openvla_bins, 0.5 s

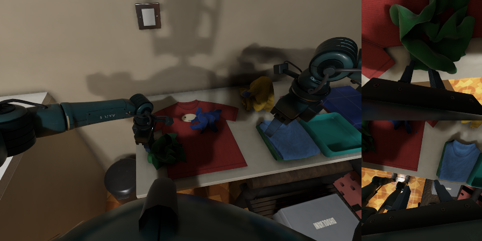R 270 16 475, -2 60 80, 83 -44 35, 61. L -123 95 683, 0 67 74, -16 74 -66, 36. Base. Head -5 48. Camera 1407, 0 -67 -74

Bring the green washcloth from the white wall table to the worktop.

128 128 128 128 128 128 140 128 130 130 128 127 127 67 128 128 128 128 128
